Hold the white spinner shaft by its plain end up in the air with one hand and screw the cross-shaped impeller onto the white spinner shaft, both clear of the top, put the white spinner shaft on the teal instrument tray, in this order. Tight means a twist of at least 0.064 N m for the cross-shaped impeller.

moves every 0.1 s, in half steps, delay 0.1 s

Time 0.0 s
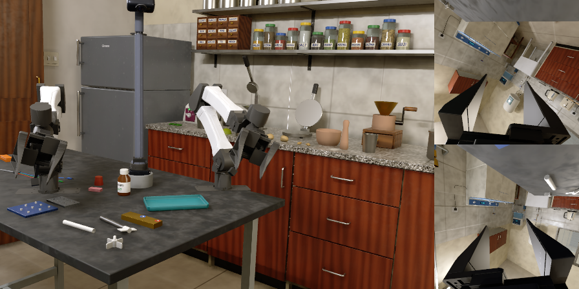C509 R380572526526534409587534537075 L526571558497536407591539513075

hold
R510500494502500499500
R523498483505502495500
R542498474513504491500
R559498466517506490496
R571502459522506489500
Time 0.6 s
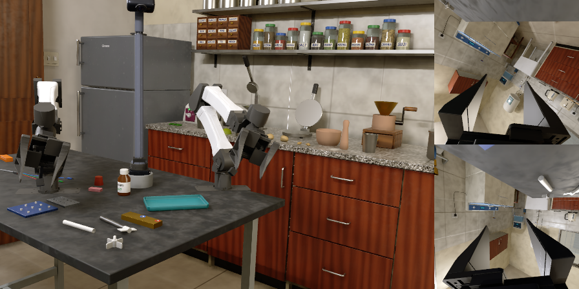C509 R385574524526540412588528539075 L526571558497536407591539513075

R580506449526508488496
R587508445530510489500
R591514446532512490500
R590518450531512492500
R588522451530512496497
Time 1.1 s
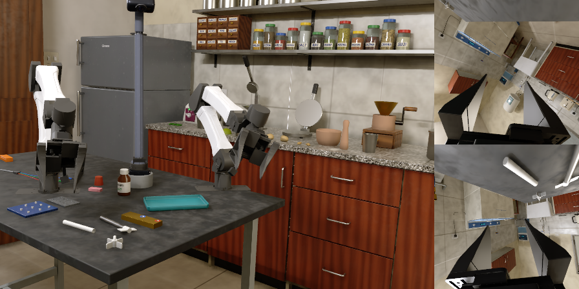C509 R405576512525557421592511537069 L526571558497536407591539513075

R585522453530512498500
R588522451527514499500
R590520452527516501500
R591518454526514503500
R589518456524514504500
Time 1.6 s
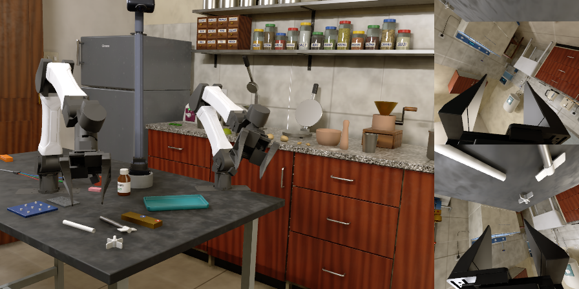C509 R427579499519572434596501528066 L526571558497536407591539513075

R581520460521514506500
R567528468519512507500
R547534478515510506500
R523542492
R509546498
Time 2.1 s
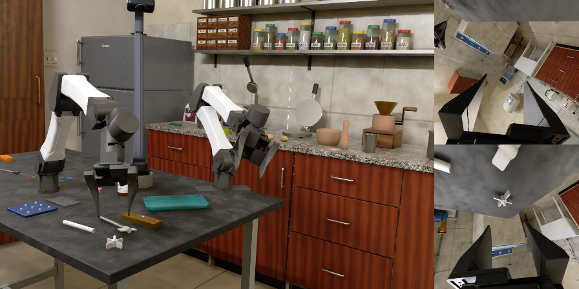C509 R443583491511581443598500520066 L526571558497536407591539513075

R504540501
hold
hold
hold
R499522504503502503500
hold
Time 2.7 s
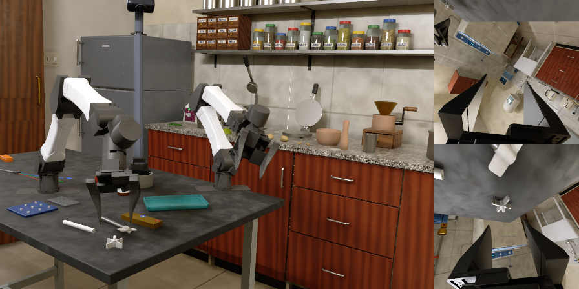C509 R444586491511582443598500519066 L526571558497536407591539513075

hold
hold
R500530500502498507500
R499542498502496509500
R499556498501496511500
R501560496501496511495
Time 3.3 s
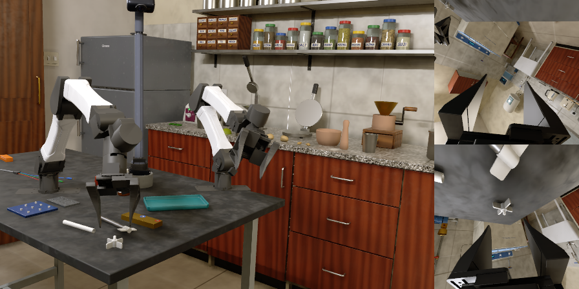C509 R444589491510582444598502520066 L526571558497536407591539513075

R498560499
R498556501
R497546503
R497538503
R497530503
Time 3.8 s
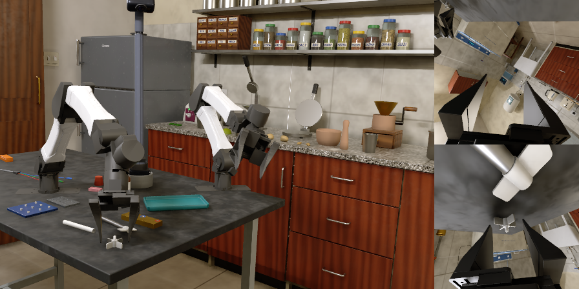C509 R444598490508583444598505522061 L526571558497536407591539513075

R497526503
hold
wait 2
R497522503501498504460
R497522503501498504460
R497524505503500505460
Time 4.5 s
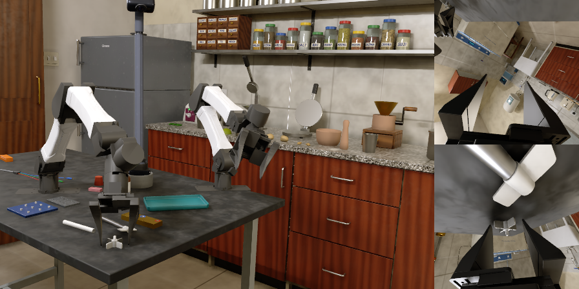C509 R444599490509582444597504522050 L526571558497536407591539513075

R495524505
hold
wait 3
R499484504499500502500 L483488493495504505500
R501442502496500499500 L464476486489508511497
R501416502500502494500 L448464480483510516500
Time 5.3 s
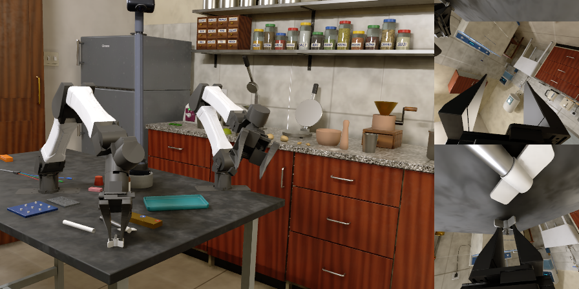C509 R444598490509582443597504522021 L525571557496536407591540512075

R507396504502504486500 L435460474482512522500
R520386512507506473500 L425458469482514528500
R520388520514510464500 L424456467483514533496
R514400526521512460500 L421446462482516535500
R510412534527512460500 L417438461480520536500
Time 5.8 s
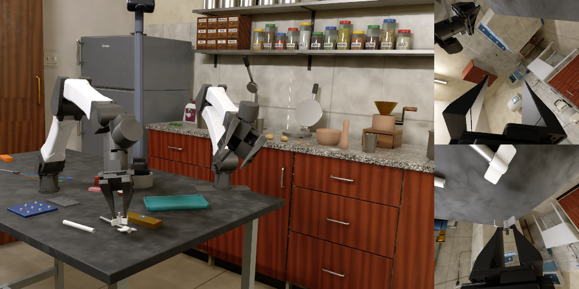C509 R446584493516585451598492518021 L510560551481519404582557495068

R511422536529512460500 L414438464482524537500
R515426537531512461500 L416438467482526537496
R515424537531514463500 L418440465484528535500
R515420537533514463500 L419438462484528535500
R513428535536514466500 L419438462487530534500
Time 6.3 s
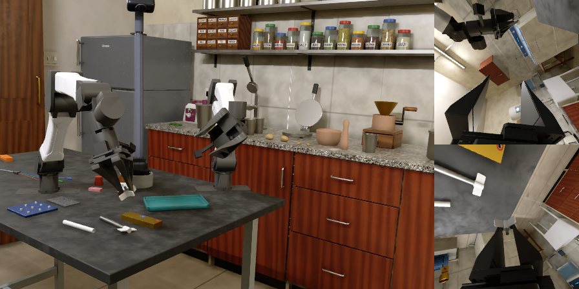C509 R449571502538588472592461502021 L490547543459498409558577472064

R513434535537514469500 L424440467489532532500
R513424535537514469500 L429444471492532531500
R512418539536512466500 L434448476494532529500
R512424540539512469500 L443458480495528526500
R509436544543512472500 L454466486495522519500
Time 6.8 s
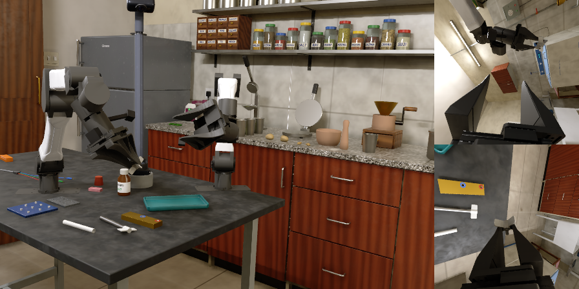C509 R452555511558581493578442477021 L474535535442478422526586457064

R509430542542510474500 L465476491494516513500
R510420540539510471500 L472480495495514511500
R508418539542510474500 L482488497
R506426539546508477500
R508432539543506478500
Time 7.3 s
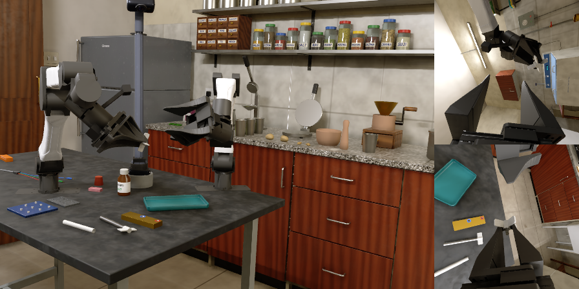C509 R456542520574565514562440450021 L467530532436469429511587452064

R512432539535504476500
R510442534530504481500
R505450526525504484500
R507460521518502488500
R505466518513500491500
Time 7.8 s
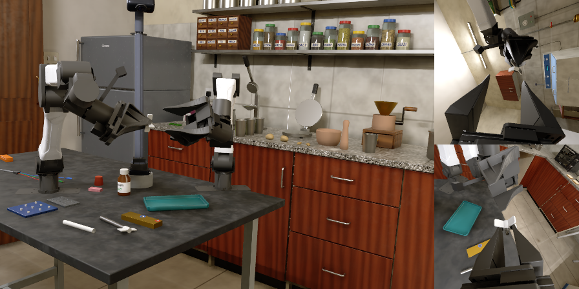C509 R458531527583548528552451430021 L467530532436469429511587452064

hold
R499480510502500494500
R499482510
hold
hold
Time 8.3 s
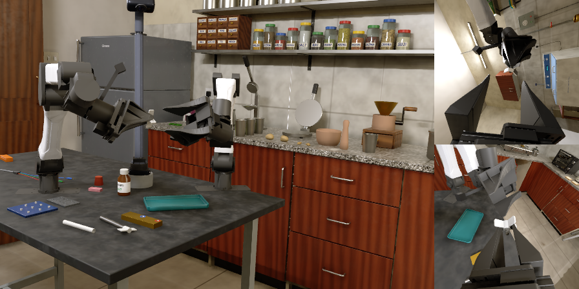C509 R459528528585543530550454426021 L467530532436469429511587452064

hold
L491488494502500499500
L489482487507498496500
L484480481515494492500
L479478478517494490497
L472486472517494490500
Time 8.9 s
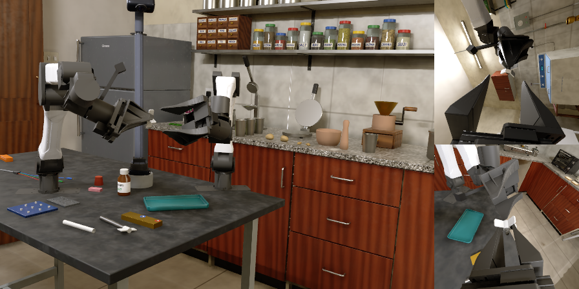C509 R459528528585543530550454426021 L465530530437477426514590460064

L470496465515494492494
L469500469510496494500
L468500473
L472504480
L479508484
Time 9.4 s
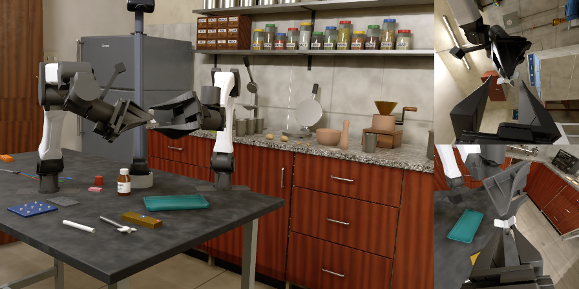C509 R459528528585543530550454426021 L458529524438488423520593470056

L489506489
hold
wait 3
L500500492501500498500
L503500490501500498460
L500502492501500498460
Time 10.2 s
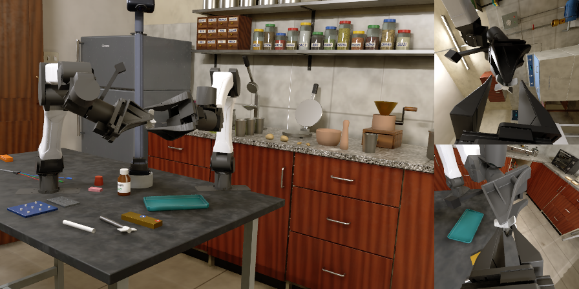C509 R459528528585543530550454426021 L456529522438489422520594471056

L500504494501500498460
hold
hold
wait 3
R499482510499498496524 L502504494
hold
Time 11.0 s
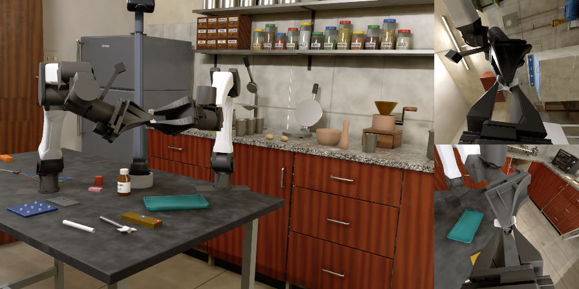C509 R459528528585543530550454426021 L456529522438489423520593470026

hold
hold
R492478506497500495500
R475468500495502495500
R459462497491504494500
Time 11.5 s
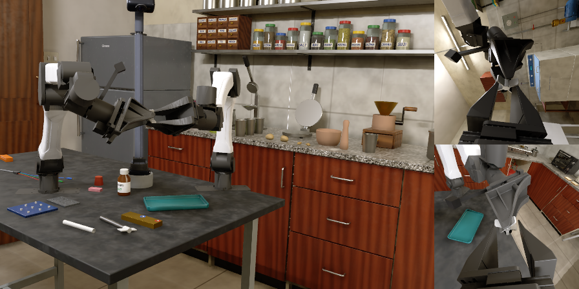C509 R458528527585543530549454426045 L456529522438489422520593471026

R447464490489504495500
R445486489480498499500
R449520488469492506500
R453544489460486512500
R454552494457484513500
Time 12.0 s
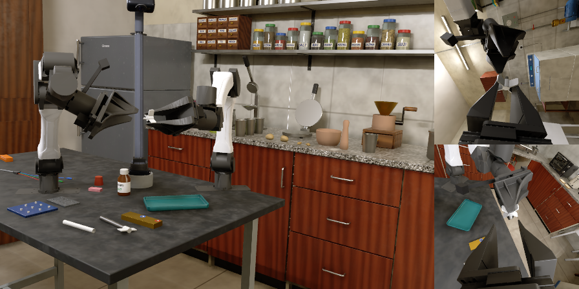C509 R447527525584548524551443436045 L456529522438489422520593471026

R454554496455484513500 L503504503500500494500
R456556494455484513500 L505502514495500488500
R455550496453480514500 L509498529491502481500
R457540497451476514500 L512492540485502471500
R457536497453476514500 L514492547481502464500
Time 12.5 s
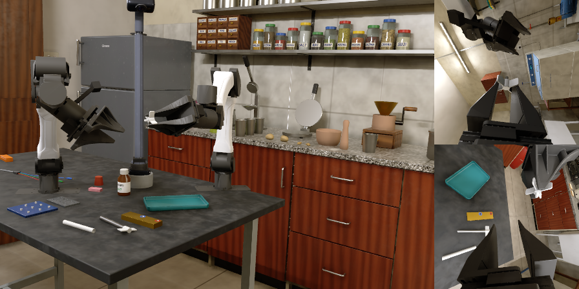C509 R437541523575564516566431468045 L457530525437492423528590467026

R457538499455476515500 L516496550478502457500
R457542499457474515500 L515498554478504453500
R461542500458472516500 L510494555475506454500
R463542498460470518500 L510490555473508455500
R464542496460470518500 L512490555473508455500
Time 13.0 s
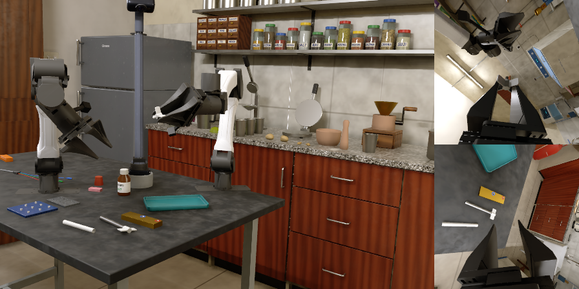C509 R428553523563577508577436508045 L461529536434501425557566451026

R464542496462468519500 L512490557473510453500
R463540498464466519500 L513488558473510453500
R463538498464466519500 L514484556473512455500
R463540498464466519500 L517484552472514457500
R463540498467464522500 L518486548470514457500
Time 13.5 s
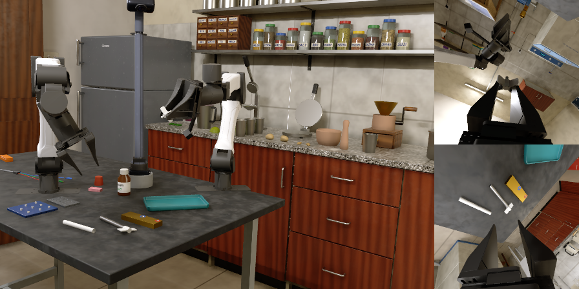C509 R419564522549587500578456544045 L465530548431514429572530437026

R460542495469462523500 L517488550470514457500
R460542495471462523500 L515488554470514457500
R457540497473462524500 L513488553470514457500
R462536496473462524500 L513486551472516457500
R466534495475464522500 L519486553472518457500
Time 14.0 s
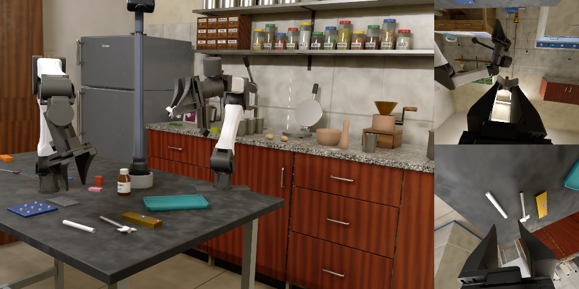C509 R410576522532594493565483574045 L468530560430524433566488426026

R474530497478470519500 L521488551472518459500
R480528497484478514500 L522490549470518459500
R488530499489486509500 L518492548470520459500
R494534498497492505500 L518494548471522461500
R498530499 L518494548473522464500
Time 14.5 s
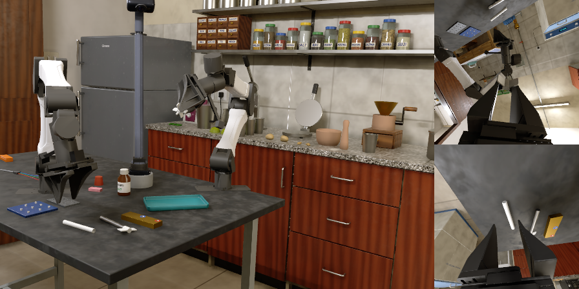C509 R404585521522597487551500586045 L473530572428535439542452423026

L522494543474520466500
L519492538475518470500
L514492533480516474500
L509490527485512479500
L509488521485508486500
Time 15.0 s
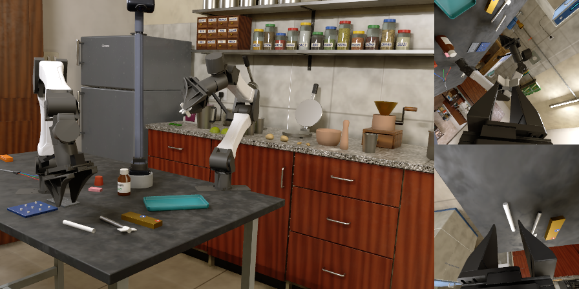C509 R405586521522597487551500586045 L476530581428543445514432428026

L507492514490504491500
hold
R499512502
hold
hold
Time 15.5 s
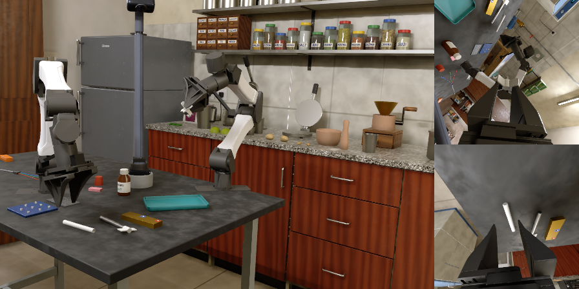C509 R405586521522597487551500586045 L477530583429544446508428431026

hold
R501522502502496501500
R505534503502492499500
R509550505502490499500
R510558503502490499494
R507558504502492501500
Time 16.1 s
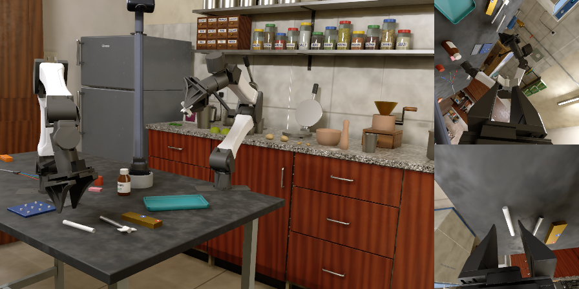C509 R405592521523596488547500588041 L477530583429544446508428431026

R505550503
R503540505
R501530504
R500522506
R503516505502496501497
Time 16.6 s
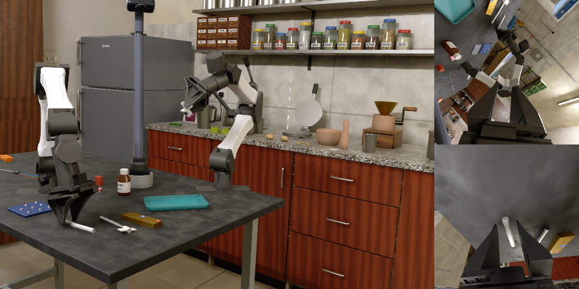C509 R406599521524596488546500589039 L477530583429544446508428431026

hold
hold
hold
R501514504502498501497
R501516504502498501464
R503516505
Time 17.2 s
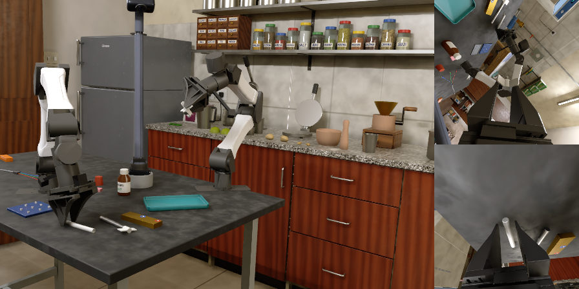C509 R406600521524596488546500589033 L477530583429544446508428431026

hold
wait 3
R504484499501498498500
R508452494499498498500
R513428497497494495500
R522416502494488490500
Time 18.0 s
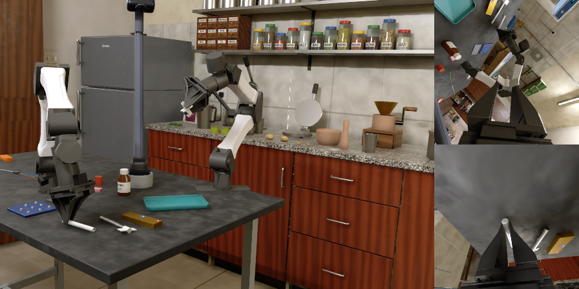C509 R406598521523597489545499589011 L477530583429544446508428431026

R541416515493476486500
R561422529493464479500
R568432539496456478500
R569436544498452477500
R569438544498452477500
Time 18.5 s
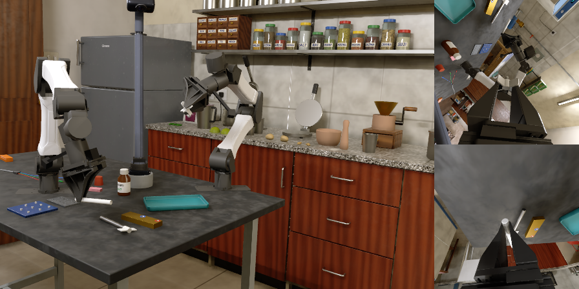C509 R415583526535594494526497597011 L477530583429544446508428431026

R569438545496452476500
R568444547498452477500
R566450547500452477500
R566448547500454475500
R568448547499454473500
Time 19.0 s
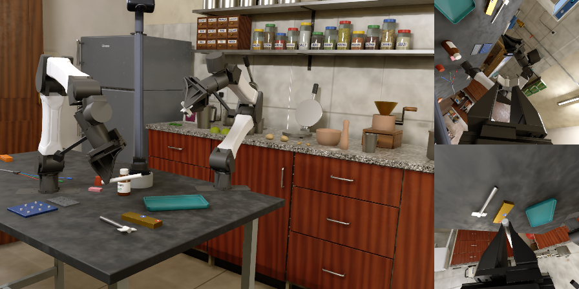C509 R430573537549587511487495599011 L477530583429544446508428431026

R567450549499454473500
R565450551499456473500
R565452551500456471500
R565456551500456471500
R567458551500456471500
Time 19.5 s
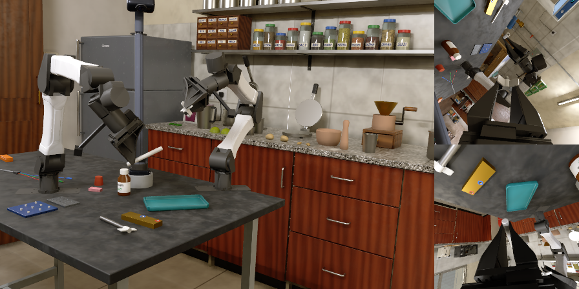C509 R445561548560575530451504587011 L477530583429544446508428431026

R569458552500456471500
R562460548500462475500
R551462543499468479500
R538458537498480485500
R527456530495490488500
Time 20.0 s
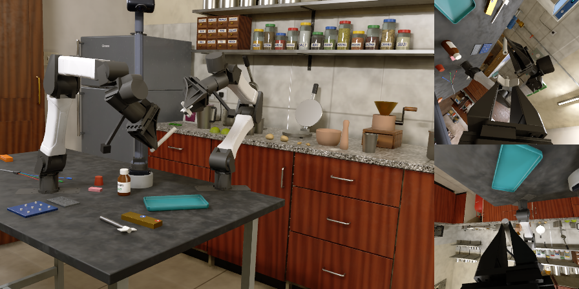C509 R459552559561562548429518568011 L477530583429544446508428431026

R520466524
R516476517
R510478509497500495500
hold
hold
